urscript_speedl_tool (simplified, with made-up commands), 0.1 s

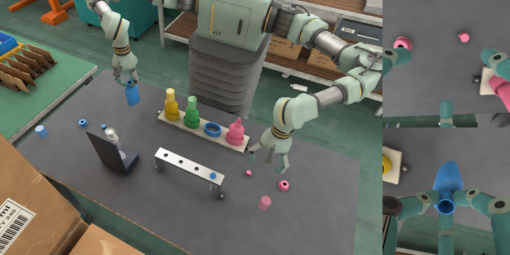R -243 681 769, -1 100 1, -79 -1 62, 18, tips 0 -17 145, 15 9 145, -14 8 145. L 275 728 442, 0 100 0, -100 0 -1, 90, tips 0 53 147, 46 -27 147, -46 -26 147. Base. Camera 861, 1 79 62, 100 -1 0

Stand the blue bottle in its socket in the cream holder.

right: speedl(in_tool([0.022, -0.276, -0.121, 0.03, 0.00, 0.72]), a=5)
right: rq_move(250)
right: set_thumb([0.000, 0.000, 0.000])
right: set_index([0.000, 0.000, 0.000])
right: set_middle([0.000, 0.000, 0.000])
left: speedl(in_tool([0.089, -0.183, 0.117, -0.03, -0.05, -0.07]), a=5)
left: rq_move(92)
left: set_thumb([0.000, 0.000, 0.000])
left: set_index([0.000, 0.000, 0.000])
left: set_middle([0.000, 0.000, 0.000])
set_base([0.000, 0.000, 0.00])
